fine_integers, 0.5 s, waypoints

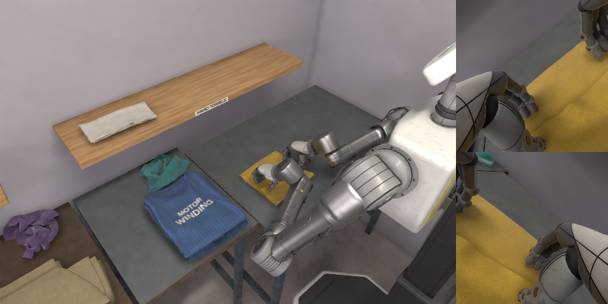R 551 -85 33, 10 2 -99, 99 12 10, 39, tips 14 23 134, 25 79 135, 7 78 135, -11 80 132. L 539 89 32, 10 -1 -99, -99 6 -10, 40, tips 14 -23 134, 25 -78 135, 7 -79 135, -11 -79 131. Base. Camera -147 858 1139, 57 -47 -67, -63 -77 0
55121,-8535,3310,20408,22977,1263,3936,1397,2281,13448,2500,7858,13526,687,7815,13529,-1109,7965,13165,53893,8878,3183,-21063,22338,-1189,3956,1401,-2289,13422,2507,-7848,13524,666,-7883,13520,-1136,-7921,13137,0,0,0

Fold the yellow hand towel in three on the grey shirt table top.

59352,-8660,4057,20528,23108,967,3932,1407,2255,13450,2497,7880,13523,683,7823,13525,-1106,7972,13161,58330,8765,3809,-21178,22469,-938,3937,1411,-2263,13424,2504,-7855,13522,662,-7891,13516,-1133,-7928,13134,-1,-20,0
